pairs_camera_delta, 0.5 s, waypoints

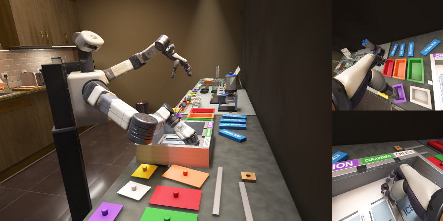R 148 169 1087, 47 77 43, 50 17 -85, 13, tips 15 27 124, 15 67 125, 7 43 69, -10 42 62, -22 39 56. L 94 -215 1306, 6 96 27, -93 16 -33, 96, tips 15 12 123, 21 -106 124, 4 -106 125, -13 -107 122, -28 -104 102. Base. Camera 1282, -6 -96 -27

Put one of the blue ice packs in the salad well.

R: position x=-1 y=-82 z=-22 rotation rx=-5.6 ry=-17.6 rz=-0.7 grip=-1 thumb thumb_x=+0 thumb_y=+0 thumb_z=+0 index index_x=+0 index_y=+0 index_z=+0 middle middle_x=+0 middle_y=+1 middle_z=+5 ring ring_x=+0 ring_y=-1 ring_z=+4 little little_x=+1 little_y=+0 little_z=+3 | L: position x=+0 y=+0 z=+0 | base forward=+0 left=+0 turn_left=+0.0
